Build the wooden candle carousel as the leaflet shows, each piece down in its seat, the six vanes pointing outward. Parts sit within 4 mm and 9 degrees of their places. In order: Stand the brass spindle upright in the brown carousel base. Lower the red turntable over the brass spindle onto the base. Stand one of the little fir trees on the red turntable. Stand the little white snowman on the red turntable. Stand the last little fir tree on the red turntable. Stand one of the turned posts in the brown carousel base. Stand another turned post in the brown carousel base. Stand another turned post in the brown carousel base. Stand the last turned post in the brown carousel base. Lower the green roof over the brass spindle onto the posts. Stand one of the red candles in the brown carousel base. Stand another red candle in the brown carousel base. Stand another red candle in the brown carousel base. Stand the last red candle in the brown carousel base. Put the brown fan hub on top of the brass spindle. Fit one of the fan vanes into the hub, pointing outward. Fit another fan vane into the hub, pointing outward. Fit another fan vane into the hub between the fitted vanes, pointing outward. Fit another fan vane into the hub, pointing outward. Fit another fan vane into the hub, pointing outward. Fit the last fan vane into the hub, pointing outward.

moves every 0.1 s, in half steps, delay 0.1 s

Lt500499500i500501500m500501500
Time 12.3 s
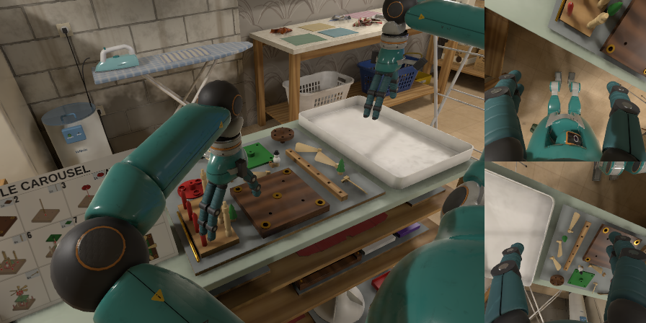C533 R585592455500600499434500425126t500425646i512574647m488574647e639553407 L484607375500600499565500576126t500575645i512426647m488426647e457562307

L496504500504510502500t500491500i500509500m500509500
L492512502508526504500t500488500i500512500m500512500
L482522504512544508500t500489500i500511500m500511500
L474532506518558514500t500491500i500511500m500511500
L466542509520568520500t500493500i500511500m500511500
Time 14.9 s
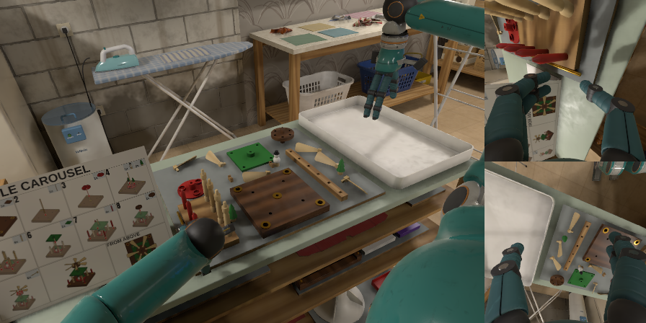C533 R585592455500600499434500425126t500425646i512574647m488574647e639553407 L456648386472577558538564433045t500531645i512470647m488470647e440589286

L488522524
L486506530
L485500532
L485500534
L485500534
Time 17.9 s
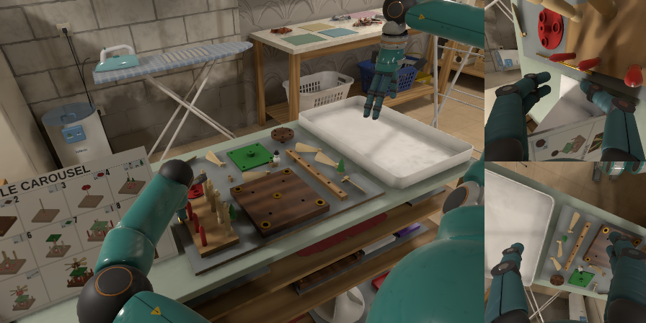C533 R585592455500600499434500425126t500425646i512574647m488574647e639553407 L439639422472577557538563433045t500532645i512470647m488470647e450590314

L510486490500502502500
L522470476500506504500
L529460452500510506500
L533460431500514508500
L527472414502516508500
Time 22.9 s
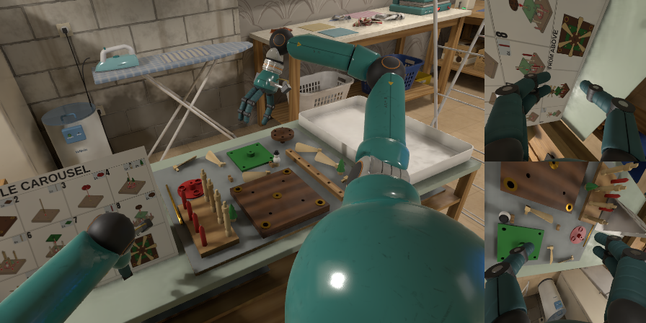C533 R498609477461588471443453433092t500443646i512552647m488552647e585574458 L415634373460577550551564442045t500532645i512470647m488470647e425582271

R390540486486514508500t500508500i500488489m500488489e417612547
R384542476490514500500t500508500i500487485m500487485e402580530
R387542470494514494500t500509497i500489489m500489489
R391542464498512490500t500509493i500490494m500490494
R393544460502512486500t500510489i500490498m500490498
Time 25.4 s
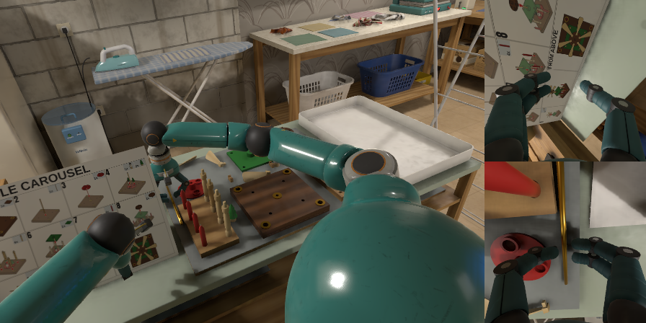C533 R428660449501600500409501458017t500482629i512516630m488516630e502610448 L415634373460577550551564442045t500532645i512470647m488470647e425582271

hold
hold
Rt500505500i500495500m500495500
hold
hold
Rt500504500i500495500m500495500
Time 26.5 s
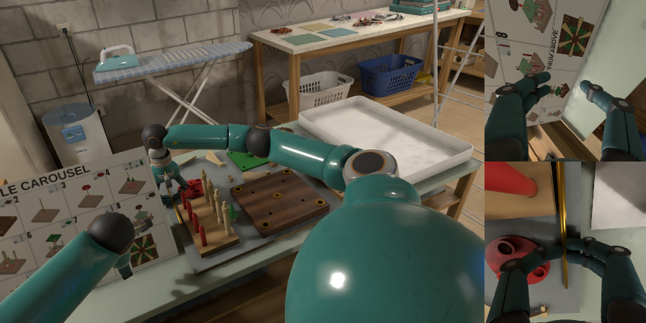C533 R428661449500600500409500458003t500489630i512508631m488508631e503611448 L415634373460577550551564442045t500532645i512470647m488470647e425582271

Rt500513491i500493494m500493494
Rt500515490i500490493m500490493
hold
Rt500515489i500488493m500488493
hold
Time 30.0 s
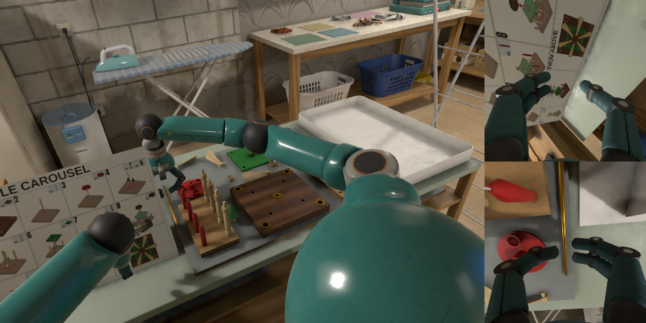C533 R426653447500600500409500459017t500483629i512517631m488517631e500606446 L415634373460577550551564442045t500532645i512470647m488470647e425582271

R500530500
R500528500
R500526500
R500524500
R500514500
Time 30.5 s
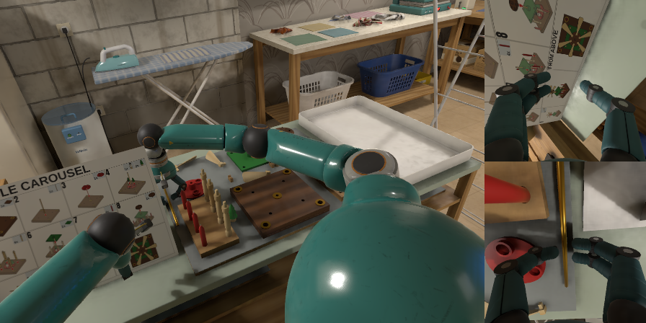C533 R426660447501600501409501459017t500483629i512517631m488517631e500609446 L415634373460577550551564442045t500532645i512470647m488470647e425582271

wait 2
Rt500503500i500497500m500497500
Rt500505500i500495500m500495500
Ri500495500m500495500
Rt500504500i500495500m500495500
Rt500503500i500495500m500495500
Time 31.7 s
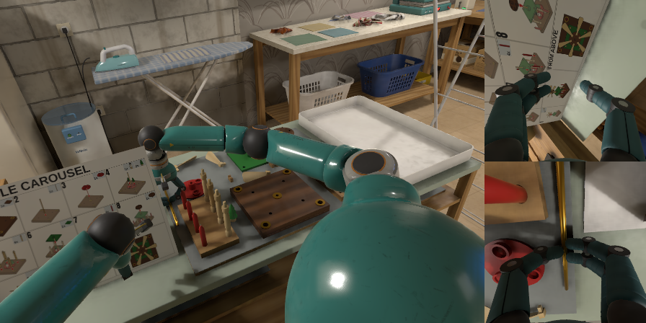C533 R426661447501600501409501459002t500489630i512508631m488508631e501610446 L415634373460577550551564442045t500532645i512470647m488470647e425582271

Rt500515489i500489492m500489492
Rm500489493
Ri500488493m500488493
Rt500515489
hold
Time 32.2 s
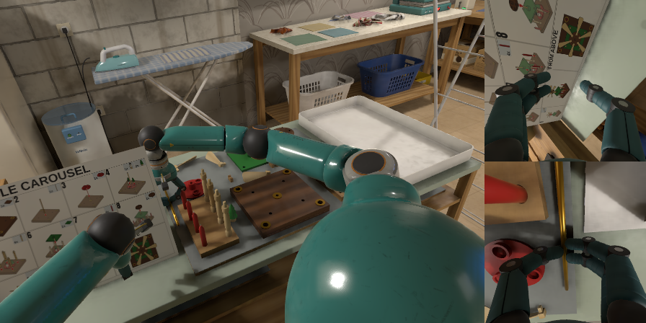C533 R426662447501600501409501459002t500489630i512508631m488508631e501610446 L415634373460577550551564442045t500532645i512470647m488470647e425582271

hold
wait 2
R500496500
R500490500
R500486500
R500486500
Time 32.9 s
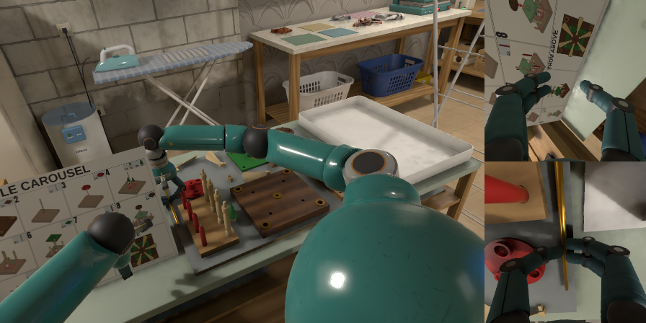C533 R426660447501600501409501459002t500489630i512508631m488508631e501610446 L415634373460577550551564442045t500532645i512470647m488470647e425582271

R500486500
R500486500
hold
hold
R500500500
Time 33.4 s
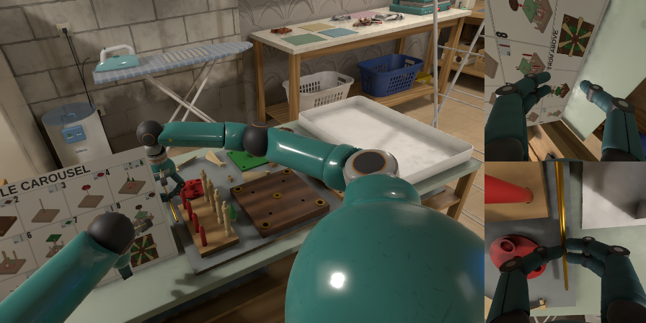C533 R426658447501600501409501459002t500489630i512508631m488508631e500608446 L415634373460577550551564442045t500532645i512470647m488470647e425582271

hold
R500496500
R500482500
R500468500
R500462500
R502460502
R504456514494504502500
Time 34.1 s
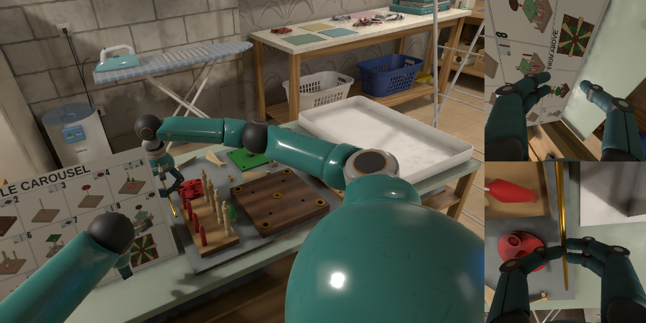C533 R426652447501600501409501459002t500489630i512508631m488508631e500605446 L415634373460577550551564442045t500532645i512470647m488470647e425582271

R508452530486510508500
R525442548476516512500
R543434559466522515500
R563430559460524517500
R579430553458526517500
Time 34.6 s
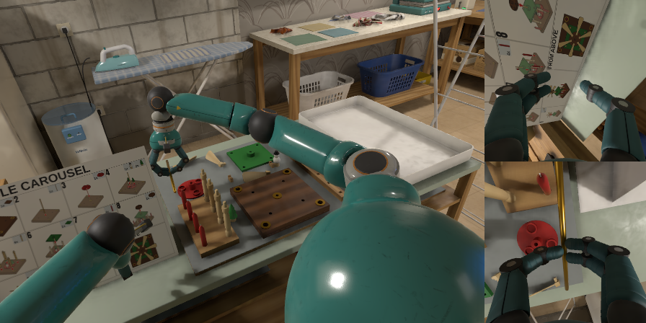C533 R431637456492598484405488471002t500489630i512508631m488508631e507600452 L414634373460577550551564442045t500532645i512470647m488470647e425582271

R593434542458524515500e607488558
R601442530458522513500e621482552
R606450520458520509500e625480542
R610456510456520509500e633488530
R614466502454520507500
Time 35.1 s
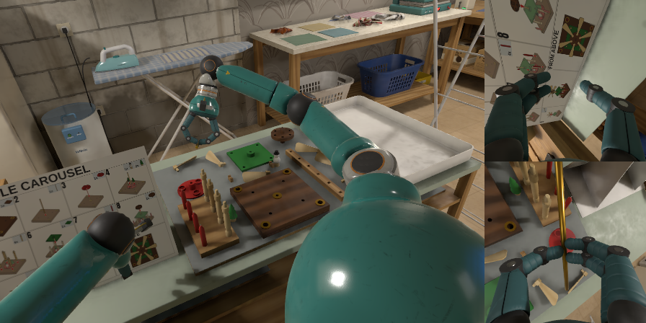C533 R456620466473584452405470501002t500489630i512508631m488508631e537596467 L415634373460577550551564442045t500532645i512470647m488470647e425581271

R616468494454518507500
R616482484454514505500
R616488474452514505500
R611502462448512503500
R605514452444510501500
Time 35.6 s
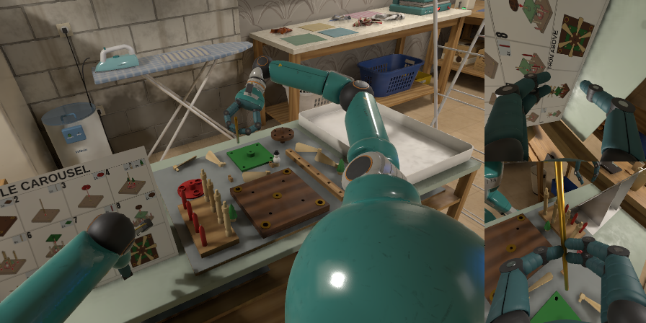C533 R484613464460559430408471528002t500489630i512508631m488508631e575590467 L415634373460577550551564442045t500532645i512470647m488470647e425582271

R591532441440510501500
R575546433440510501500
R551556433446506501500
R529558438454502501500
R513554456470500498500
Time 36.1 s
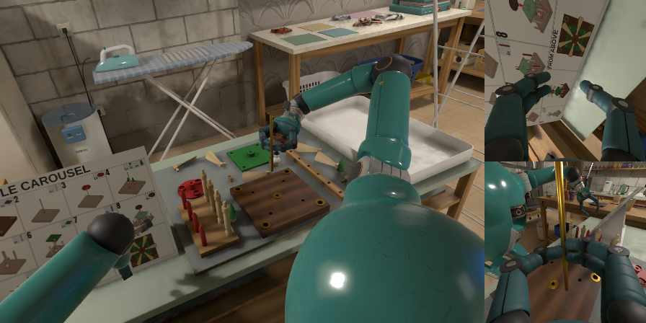C533 R510620447451513414413493549002t500489630i512508631m488508631e588573457 L415634373460577550551564442045t500532645i512470647m488470647e425581271

R506544478486500498500
R502524492
R500508496498498500500
hold
hold
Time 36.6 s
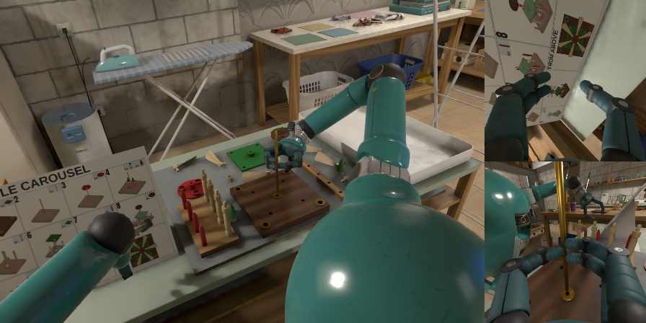C533 R512629440450500413413501550002t500489630i512508631m488508631e587579460 L415634373460577550551564442045t500532645i512470647m488470647e425581271

R500508502
R500516502
R500518502
R500514502
R500510500
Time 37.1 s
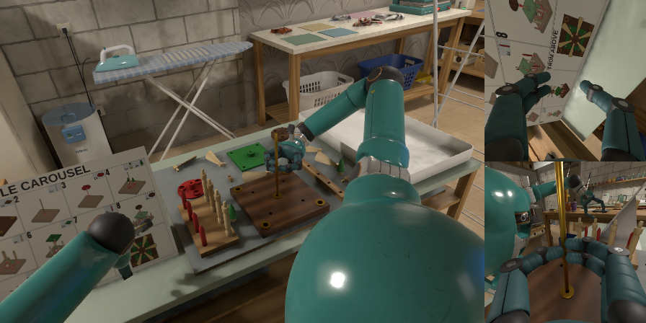C533 R511631441451499413413501549002t500489630i512508631m488508631e586581461 L415634373460577550551564442045t500532645i512470647m488470647e425581271

R500508498
R500506500
hold
R500500500
hold
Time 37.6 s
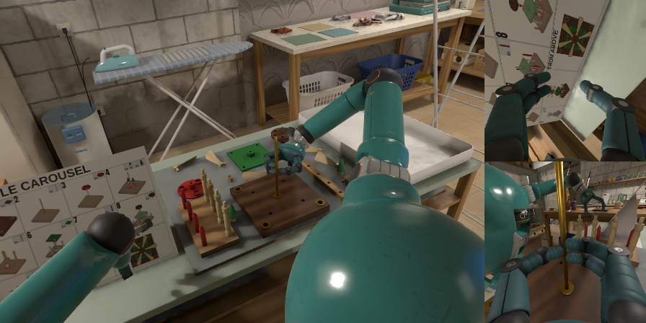C533 R511634441451499413413501549002t500489630i512508631m488508631e586582462 L415634373460577550551564442045t500532645i512470647m488470647e425581271

R500500500
R500508500
R500516500
R500518500
R500518502
hold
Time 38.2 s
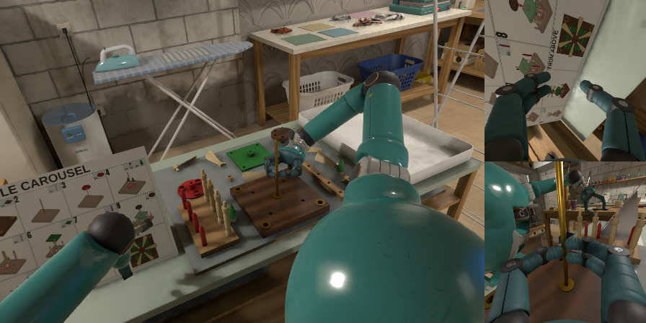C533 R511637441451499413413501549002t500489630i512508631m488508631e586584462 L415634373460577550551564442045t500532645i512470647m488470647e425581271

R500502500
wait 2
R500502500t500513491i500491495m500491495
Rt500507499i500495501m500496501
Rt500486515i500519516m500519516
Rt500457519i500542520m500543520
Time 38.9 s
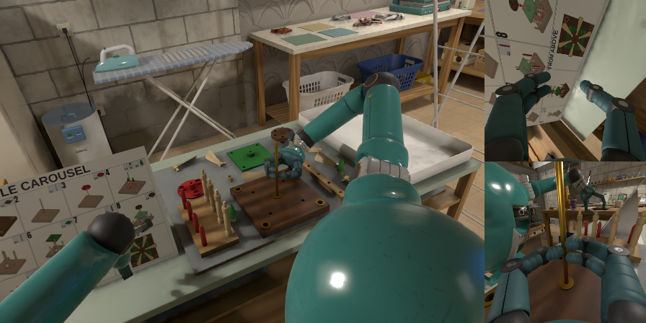C533 R511637441451500413413501549002t500489631i512508632m488508631e585585463 L415634373460577550551564442045t500532645i512470647m488470647e425581271

Rt500445515i500556513m500557514
Rt500449502i500546503m500546503
Rt500470496i500530496m500527496
Ri500516496m500515496
Rt500495498
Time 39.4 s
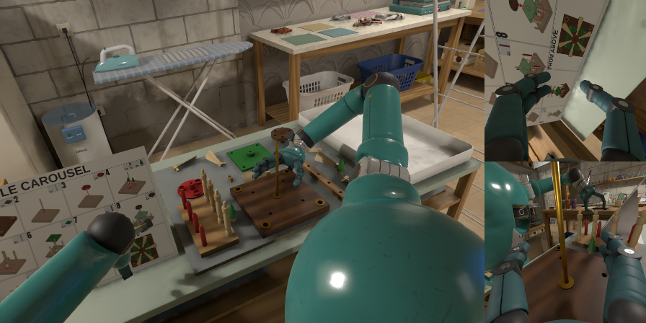C533 R511638441451500413413501549119t500430647i512566649m488566649e585585463 L415634373460577550551564442045t500532645i512470647m488470647e425581271

R502500504t500497499
R512500522
R525500540t500499500
R531498554
R531498560502500502500t500505500i500496500m500496500
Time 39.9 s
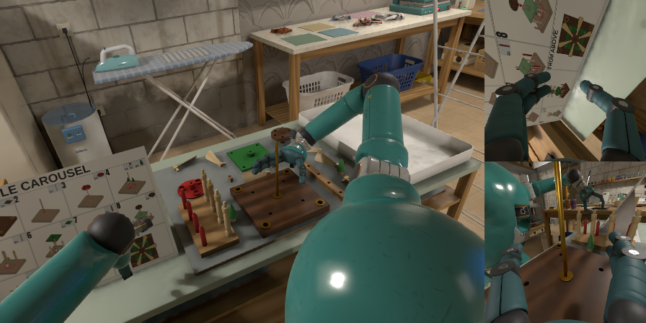C533 R514638445451500413413501549126t500424645i512573647m488574647e585586463 L415634373460577550551564442045t500532645i512470647m488470647e425581271

R523498566512500508500t500513500i500488500m500488500
R511498568524500514500
R489492568538498523500t500510499i500490499m500490499
R467488563549496531500t500507499i500490499m500490499
R449484549553492535500t500506500i500489500m500490500
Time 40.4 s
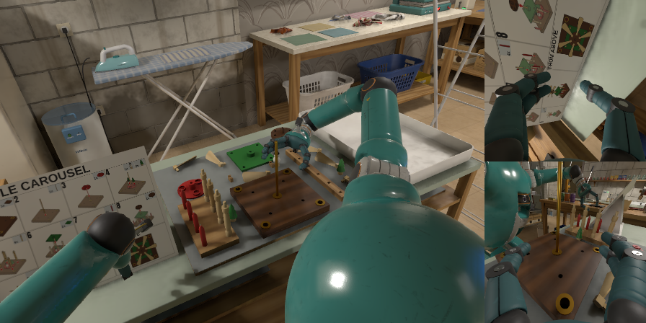C533 R519637462451507413413488548109t500436646i512562647m488562647e584590464 L415634373460577550551564442045t500532645i512470647m488470647e425581271

R439484535555488537500t500506500i500488500m500489500
R430484523553486537500t500506500i500488500m500488500
R428486515551482537500t500508500i500488500m500489500
R428488509551480537500t500508500i500488500m500488500
R428490505549478537500t500509500i500488500m500488500e460514511
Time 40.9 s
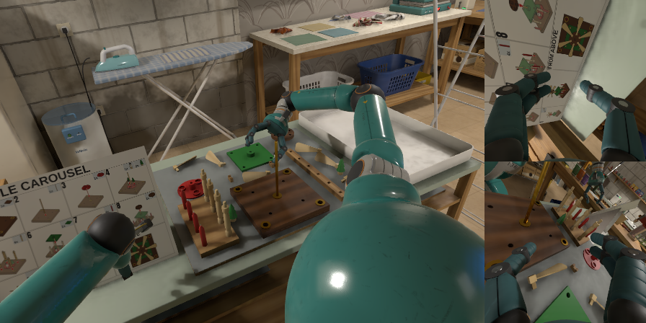C533 R501634472454534418424437516081t500447645i512544647m488545647e578596467 L415634373460577550551564442045t500532645i512470647m488470647e425581271

R430492503547476535500t500509500i500488500m500488500
R430494499547472535500t500509500i500488500m500488500
R432498499547470535500t500509500i500488500m500488500
R434500497545470535500t500512500i500495500m500495500
R438502497543468535500t500512500i500495500m500494500
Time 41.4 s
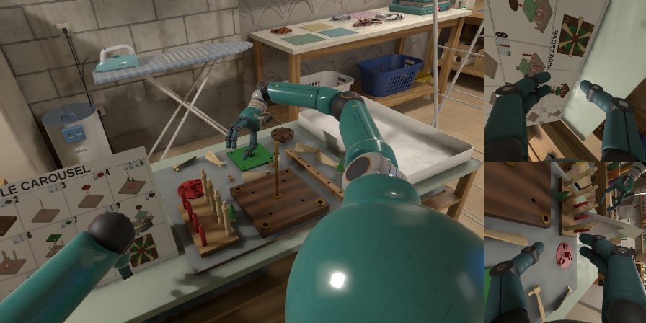C533 R482632473458553426454418467051t500460645i512527647m488528647e565601470 L415634373460577550551564442045t500532645i512470647m488470647e425581271

R440502497543464533500t500512500
R442506495543464531500t500502499i500497499m500497499
R444510493543462531500t500509498i500491498m500491498
R448512493541460531500t500502500i500499500m500499500
R450514491540458529500t500510498i500495498m500494498
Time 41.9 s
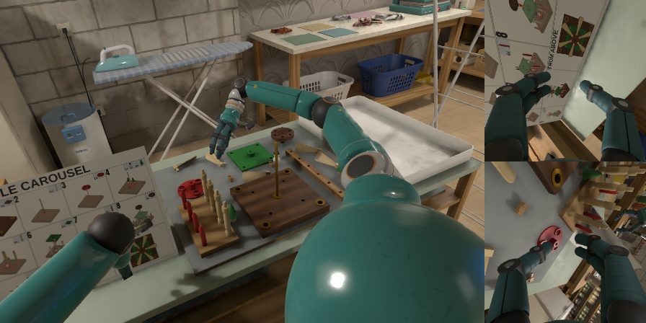C533 R465634472462568437498431427032t500472645i512521646m488521646e551604470 L415634373460577550551564442045t500532645i512470647m488470647e425581271

R452518491540458529500t500500501i500504501m500504501
R454522489540458527500t500500501
R458524489538456525500
R462526487538454523500
R464528487538454521500
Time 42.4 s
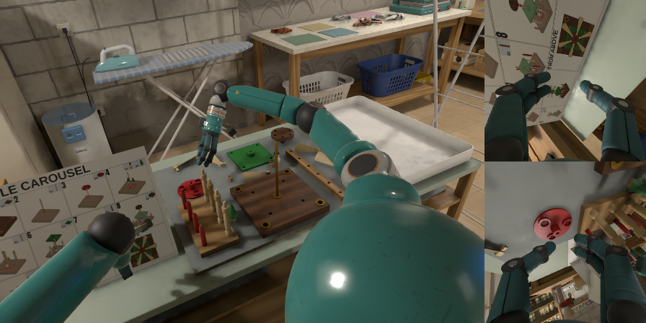C533 R453639469466578448542463417028t500477645i512521646m488521646e539606468 L415634373460577550551564442045t500532645i512470647m488470647e425582271

R468530485534454519500
R476526486526464516500
R484518490520474512500
R494510496
hold
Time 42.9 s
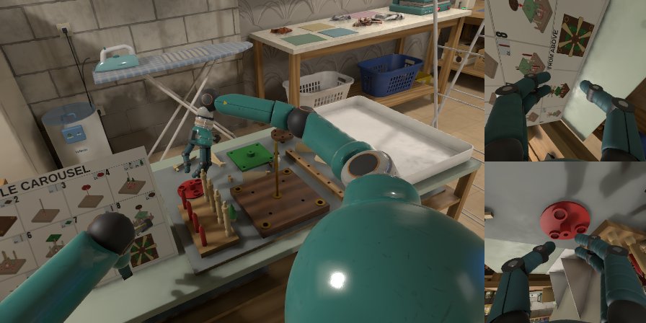C533 R445647466469586460577499436029t500476645i512522646m488523647e534608466 L415634373460577550551564442045t500532645i512470647m488470647e425582271

R500500500500500500500
hold
R500502498
R500514498
R498526496
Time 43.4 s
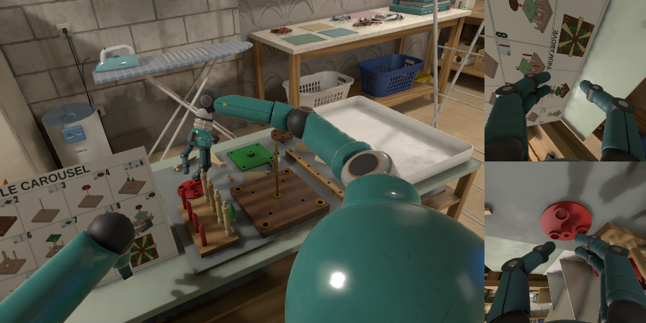C533 R445647465469587461578500438029t500476645i512522646m488523647e534608466 L415634373460577550551564442045t500532645i512470647m488470647e425582271

R496530494
R496526492
R496524494
R496522496
R498514498
